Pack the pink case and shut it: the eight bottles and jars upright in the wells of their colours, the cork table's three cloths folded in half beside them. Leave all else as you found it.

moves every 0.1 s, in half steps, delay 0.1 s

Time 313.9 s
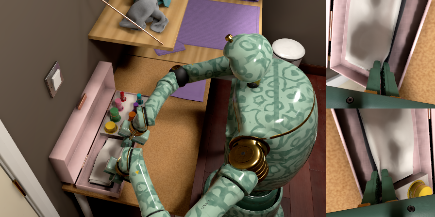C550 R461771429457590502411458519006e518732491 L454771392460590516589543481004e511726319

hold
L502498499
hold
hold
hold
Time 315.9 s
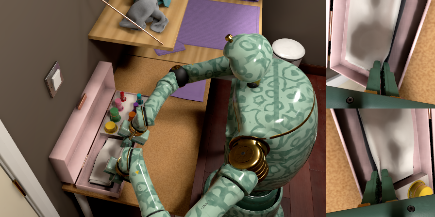C550 R461771429457590502411458519006e518731491 L454771392460590516588543481004e511726319

hold
hold
hold
hold
hold
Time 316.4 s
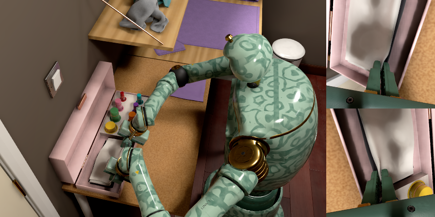C550 R461771429457590502411458519006e518731491 L454771392460590516588543481004e511726319

hold
hold
hold
hold
hold
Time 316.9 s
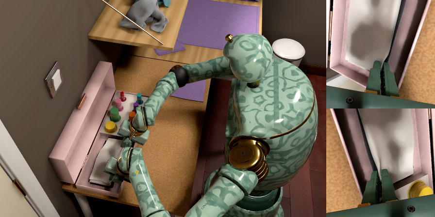C550 R461771429457590502411458519006e518731491 L454771392460590516588543481004e511726319

hold
hold
hold
hold
hold
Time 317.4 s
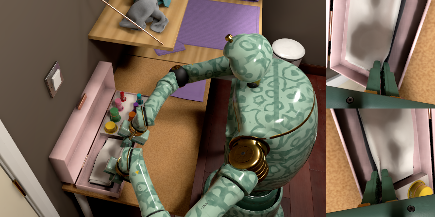C550 R461771429457590502411458519006e518731491 L454771392460590516588543481004e511726319

hold
hold
hold
hold
hold
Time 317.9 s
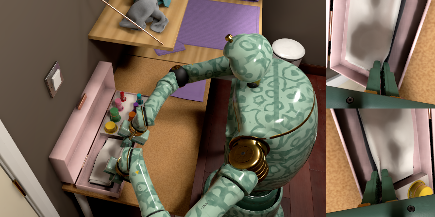C550 R461771429457590502411458519006e518731491 L454771392460590516588543481004e511726319

hold
hold
hold
hold
hold
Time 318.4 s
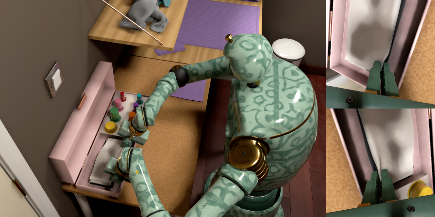C550 R461771429457590502411458519006e518731491 L454771392460590516588543481004e511726319

hold
hold
hold
hold
hold
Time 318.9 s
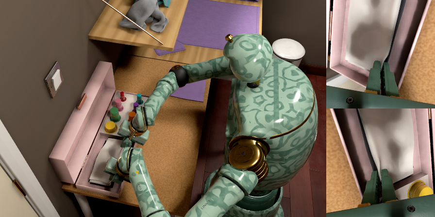C550 R461771429457590502411458519006e518731491 L454771392460590516588543481004e511726319

hold
hold
hold
hold
hold
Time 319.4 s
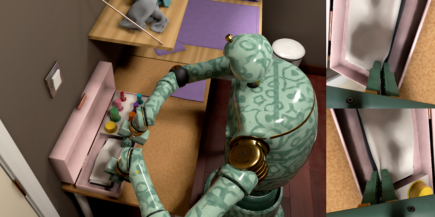C550 R461771429457590502411458519006e518731491 L454771392460590516588543481004e511726319

hold
hold
R502498499500500500512 L500498500500500500514
hold
hold
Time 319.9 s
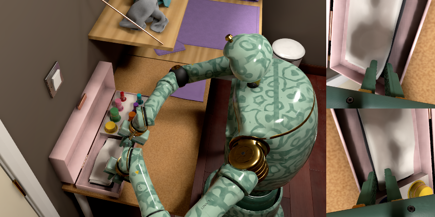C550 R461771429457590502411458519018e518731491 L454771392460590516589542481018e511726319

hold
R503496501 L504496499
R508488500 L510490497499500498500
R516478499501500496500 L516480497499500496500
R528466496500500492500 L526468496498500492500
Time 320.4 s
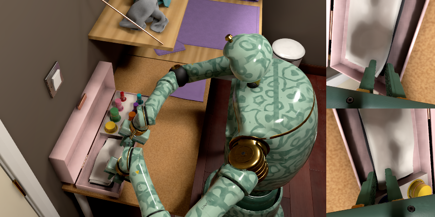C550 R463769429458591502411459519018e518730492 L456769391461591516589541481018e511725319

R537458493498500488500 L537458493496500489500
R550456493497500482500 L552456492497500482500
R562462497495500478500 L562460497495500478500
R571476512495500478500 L569476512495500478500
R575490525496500480507 L573490525496500480507
